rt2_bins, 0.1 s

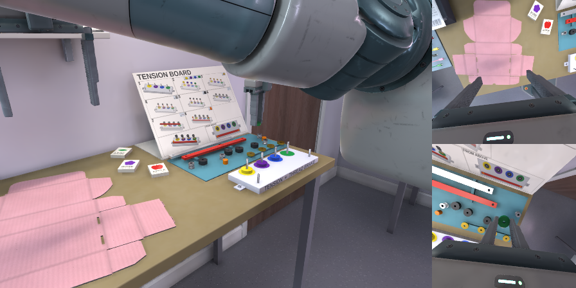R 634 -207 84, 1 0 -100, 27 -96 1, 32. L 471 474 271, 0 0 -100, 0 -100 0, 128. Base. Camera -106 539 380, 75 -56 -35, -60 -80 0

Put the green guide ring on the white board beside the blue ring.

0 111 131 128 128 127 127 255 128 128 128 128 128 128 0 128 128 128
